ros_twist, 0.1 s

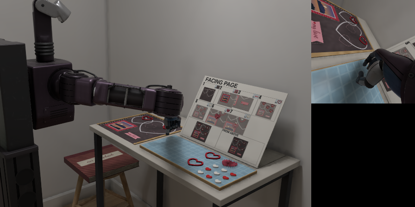R 499 -186 43, 0 0 -100, 85 53 0, 9, tips 15 24 91, 15 55 91, 6 36 62, -8 34 55, -18 32 50. Base. Camera -481 -1122 564, 67 69 -27, 72 -69 1

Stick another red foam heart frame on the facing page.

twist: {linear: {x: -0.083, y: -0.221, z: -0.004}, angular: {x: 0.02, y: 0.02, z: 0.07}}
gripper: {position: 0.009}
thumb: {thumb_x: 0.000, thumb_y: 0.000, thumb_z: 0.000}
index: {index_x: 0.000, index_y: 0.000, index_z: 0.000}
middle: {middle_x: 0.000, middle_y: 0.000, middle_z: 0.000}
ring: {ring_x: 0.000, ring_y: 0.000, ring_z: 0.000}
little: {little_x: 0.000, little_y: 0.000, little_z: 0.000}
cmd_vel: {linear: {x: 0.000, y: 0.000}, angular: {z: 0.00}}
